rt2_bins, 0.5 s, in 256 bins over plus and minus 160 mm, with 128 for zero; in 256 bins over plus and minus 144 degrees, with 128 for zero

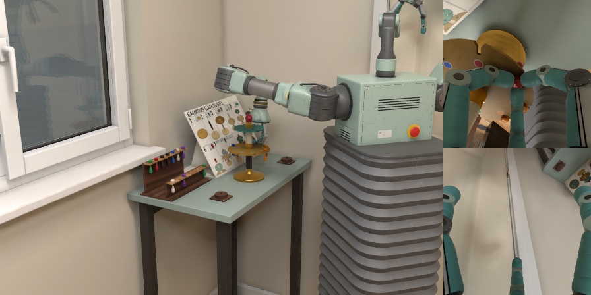R 206 -161 615, 42 0 -91, 65 70 30, 142, tips 0 -82 147, 71 41 147, -71 41 147. L 474 297 125, -13 13 -98, 67 -72 -18, 10, tips 0 14 131, 11 -6 131, -11 -6 131. Base. Camera -1546 959 729, 93 -23 -28, -25 -97 -2

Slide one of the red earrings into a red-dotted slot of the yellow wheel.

0 128 128 128 128 128 128 0 128 128 128 128 128 128 128 128 128 128 128 128 128 128 128 223 128 136 130 136 123 132 120 123 132 128 128 128
